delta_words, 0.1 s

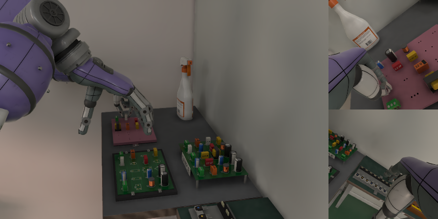R -95 261 576, 0 100 0, 99 0 15, 96, tips 15 -12 123, 21 106 124, 4 106 125, -13 107 122. L -158 507 1239, 4 100 1, -98 4 -18, 0, tips 15 -38 124, 16 -58 125, 7 -43 71, -10 -40 63. Base. Camera 546, 0 37 93, 100 1 0

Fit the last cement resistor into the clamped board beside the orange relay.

R right 0 L up 17t502484494i502516494m500500497r500500498 B500500500
